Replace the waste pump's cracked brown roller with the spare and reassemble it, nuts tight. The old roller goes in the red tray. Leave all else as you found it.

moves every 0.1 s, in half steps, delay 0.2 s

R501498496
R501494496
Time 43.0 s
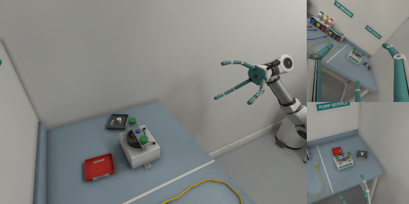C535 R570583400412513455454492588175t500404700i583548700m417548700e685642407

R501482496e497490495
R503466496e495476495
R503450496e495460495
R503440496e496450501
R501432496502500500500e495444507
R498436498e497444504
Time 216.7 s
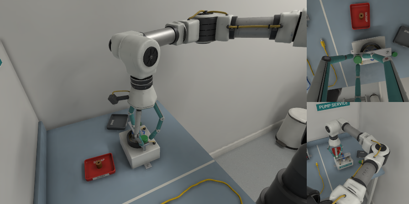C535 R490607359500600500525500597034t500477699i520512700m480512699e546534427

R502498498500368500500
R502498498500366500500
R500498498502366500500
R500498498502366500500
R501498496502366500500
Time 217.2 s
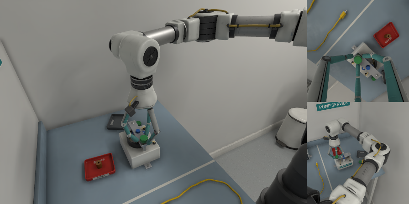C535 R490607359500600500427500568034t500477699i520512700m480512699e546532427

R501498496500366498500
R501498496500370498500
R500498498500384500500
R502498498500406500500
R502498498500440500500
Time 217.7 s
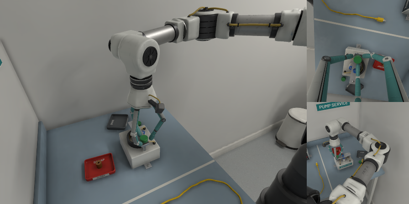C535 R490607358500600500402500479034t500477699i520512700m480512699e546531427

R502498498502470500500
hold
hold
R503498496500500500500
hold
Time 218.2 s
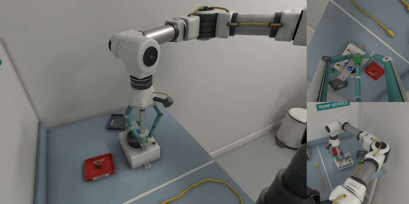C535 R490607359500600500416500446034t500477699i520512700m480512699e546530427

R501498496500502500500t500504500i496497500m504497500
R501498496500506500500
R501498496500516500500t500504500i495497500m504498500
R502498498500530500500t500504500i495497500m504498500
R502498498500550500500t500499500i499500500m501500500
R502498498500574500500t500504498i493497497m506496497
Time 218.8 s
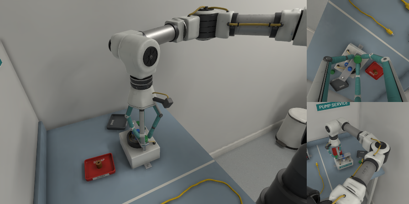C535 R490607358500600500413500451026t500480699i516509700m484509700e546530427

R501500496500598500500t500510497i486493495m512491495
R500500498500618500500t500514496i481490493m517489493
R500498498500628500500
R500498498500634500500m517489493
R500498498500634500500
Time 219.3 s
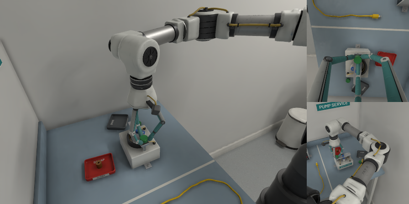C535 R490607358500600500401500512022t500482699i515508699m485510699e546531427

R502498498500634502500
R502498498500634502500
R503498496500636500500
R501498496500636500500
R501498496500636500500
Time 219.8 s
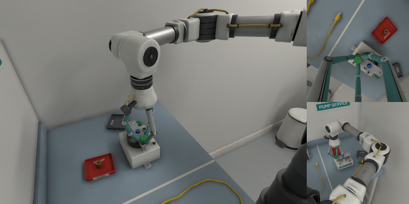C535 R490607359500600500446500584022t500482699i515507699m486510699e546532427

R501498496500634500500
R503498496500634500500
R500498498500636500500e502516500
R501498496500636500500
R501498496500636500500
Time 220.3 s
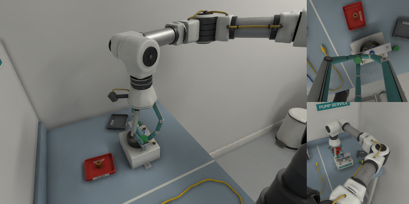C535 R490607359500600500549500587022t500482699i515508699m486510699e546534427

R501498496500634500500i482492493m517489494
R501498496500634500500
R501498496500634500500
R503498496502636500500
R503498496500636500500
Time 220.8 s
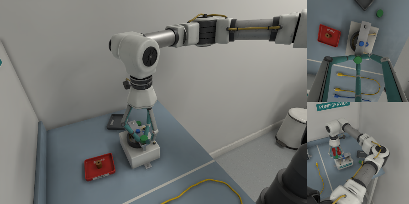C535 R490608359500600500600500507022t500483699i515508699m486510699e547537427

R501498496500636500500
R500498498500634500500
R500498498500634500500
R501498496500634500500
R501498496500636500500
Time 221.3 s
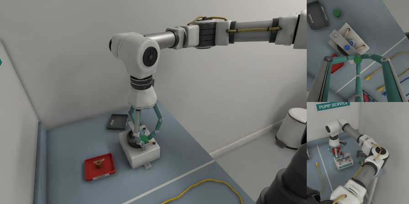C535 R490608359500600500561500421022t500483699i515508699m486510699e547539427

R501498496500636500500
R501498496500626500500
R500498498500608500500
R500498498500580500500i481493493
hold
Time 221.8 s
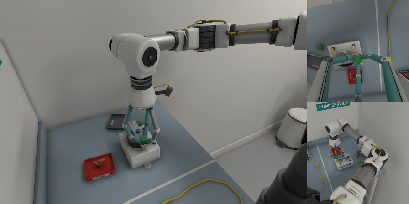C535 R490608358500600500470500405022t500482699i515508699m486510699e547542426

R501498496502520500500
hold
hold
hold
R500498498500482500500t500509497i486494495m512492495
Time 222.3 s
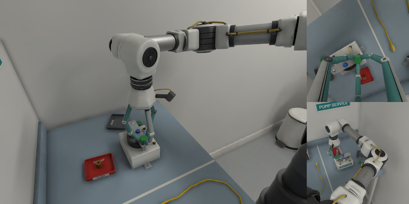C535 R490608358500600500445500417022t500482699i515508699m486510699e547543426

R500498498500460500500t500503499i495498499m504497499
R500498498500424500500t500499500i501500500m500501500
R500498498500396500500t500499500i502500500m500501500
R500498498500376500500t500498500i502500500m499502500
R503498496500370500500t500498500i502500500m498502500
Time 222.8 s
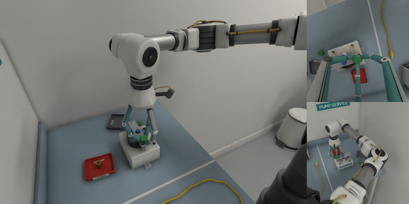C535 R490608359500600500469500405025t500481699i516510700m484509700e547542426

R502498498500368500500t500498500
R502498498502366500500t500499500i502501500m498501500
R501498496500366500500t500499500m498501500
R503498496500366500500i501501500m498500500
R503500496500366500500
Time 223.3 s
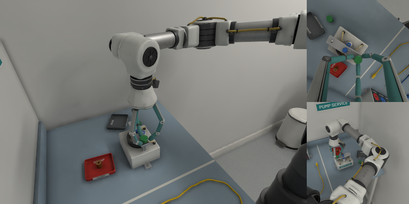C535 R490607359500600500560500420031t500478699i519510700m482512700e547539427

R502498498502366500500t500499501i500501500
R500498498502366500500
R501498496500366500500
R501498496500366500500
R502498498500366500500
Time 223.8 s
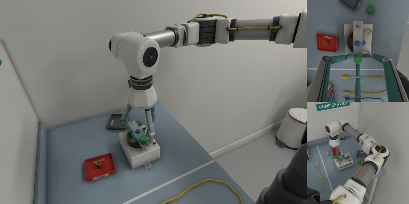C535 R490608359500600500600500505033t500477700i520511700m480512700e546536427

R502498498500366500500
R502498498500366500500
R501498496500368500500
R500498498502368500500
R501498496502366500500
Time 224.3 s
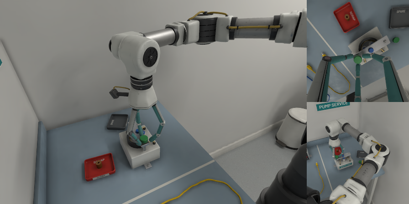C535 R490608359500600500551500586033t500477700i520511700m480512700e546535427

R501498496500366500500
R503498496500366500500
R502498498500366500500
R502498498500366500500
R500498498500366500500
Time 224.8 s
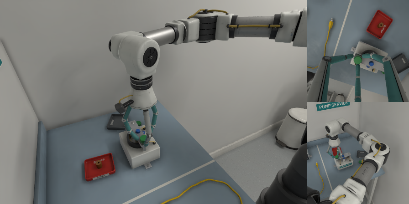C535 R490608358500600500458500591033t500477700i520511700m480512700e546533427

R500498498500366500500
R500498498502366500500
R500498498502366500500
R501498496502370500500
R503498496500384498500
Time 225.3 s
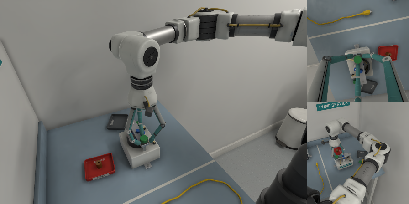C535 R490608359499600500401499516033t500477700i520511700m480512700e546531428

R503498496500406498500
R502498498500440500500
R501498496500470500500
hold
hold
